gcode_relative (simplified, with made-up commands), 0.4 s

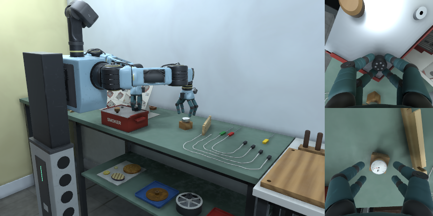R 574 -239 94, 1 0 -100, -1 -100 0, 60, tips 19 -38 131, 19 38 131, -19 38 131, -19 -38 131. L 410 0 110, 0 0 -100, 77 64 0, 20, tips 19 19 131, 19 -16 131, -19 -9 132, -19 14 131. Base. Camera -567 -1089 502, 71 65 -26, 67 -74 1

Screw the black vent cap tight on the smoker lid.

T1 G91 G1 X0.0 Y0.0 Z0.0 A0.0 B0.0 C0.0 S60.8
T2 G91 G1 X0.0 Y0.0 Z0.0 A0.1 B-0.4 C-50.8 S0.0
T2 M100 (thumb) 0.1 -9.4 -3.6
T2 M100 (index) 0.0 14.7 -6.4
T2 M100 (middle) 0.0 11.6 -7.0
T2 M100 (ring) 0.0 -14.3 -5.9
